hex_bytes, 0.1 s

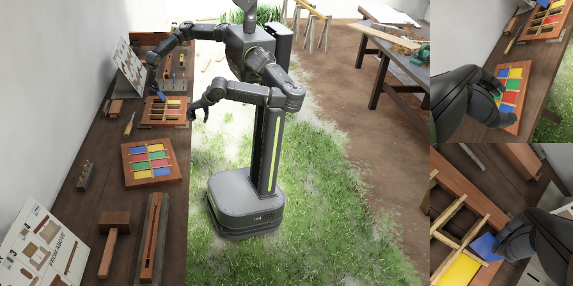R -321 977 2014, 53 84 8, -85 53 5, 0, tips 12 33 105, 17 45 106, 4 45 105, -10 43 103, -24 42 92. L -50 808 1396, 0 100 0, 87 0 -49, 39, tips 13 -14 105, 17 -65 106, 3 -65 105, -11 -66 102, -23 -68 92. Base. Camera 1076, 1 55 83, 100 -2 0

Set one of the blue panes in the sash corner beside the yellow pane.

80481A82B81C815811FFF80080080080080080080080080080080080080080080080080080080080080082E800800800800800800800800800800800800800800800800800800
